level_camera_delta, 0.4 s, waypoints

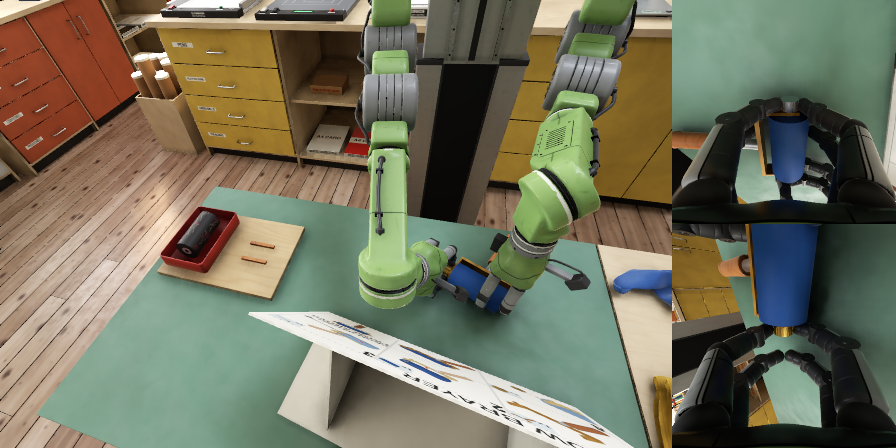R 164 576 402, 49 70 53, -44 72 -54, 17, tips 18 -17 147, 18 17 146, -18 8 144, -18 -8 144. L 262 569 326, 0 100 0, -70 0 -71, 15, tips 18 22 146, 18 -9 146, -18 -39 146, -18 36 146. Base. Camera 603, -6 73 68, 100 8 0

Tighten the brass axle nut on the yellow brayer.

R501499501468500529507t500495500i500505500m500504501r500496501 L501501500500500500486t501487495i501520490m501519497r501479496 B500500500
